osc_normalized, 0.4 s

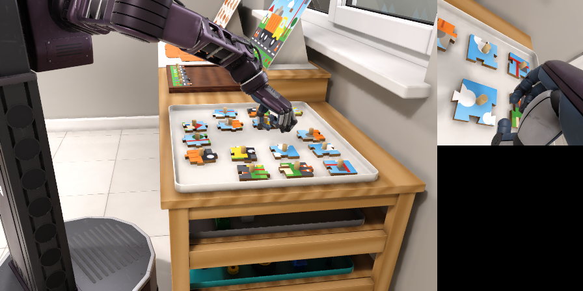R 317 -537 807, 1 0 -100, 48 -88 0, 12, tips 14 22 91, 14 57 92, 6 36 62, -8 33 55, -18 32 50. Base. Camera -346 -1037 1161, 63 65 -43, 73 -69 2

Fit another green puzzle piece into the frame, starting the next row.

[-0.125, -0.420, -0.085, 0.003, 0.011, -0.334, 0.70, 0.000, 0.000, 0.000, 0.000, 0.000, 0.000, 0.000, 0.000, 0.000, 0.000, 0.000, 0.000, 0.000, 0.000, 0.000, 0.000, 0.000, 0.000]
